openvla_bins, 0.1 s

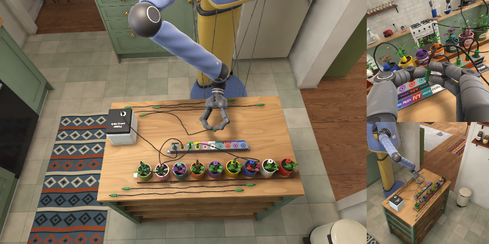R 148 40 1197, -13 98 -14, -89 -5 46, 3, tips 0 -14 159, 15 10 160, -15 14 161. Base. Camera 2071, -4 -50 -87

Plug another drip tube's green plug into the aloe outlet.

121 140 129 117 111 137 0 128 128 128 128 128 128 128 128 128 128 128 128
